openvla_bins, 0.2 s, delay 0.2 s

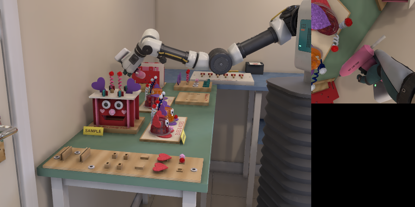R -120 -148 1590, -20 25 95, -66 68 -32, 0, tips 14 21 124, 19 34 101, 6 36 103, -8 23 73, -17 28 87. Base. Camera 434, 0 -96 -27

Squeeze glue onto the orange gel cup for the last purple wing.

165 117 133 200 105 86 0 128 128 128 128 128 128 128 128 128 128 128 128 128 128 128 128 128 128
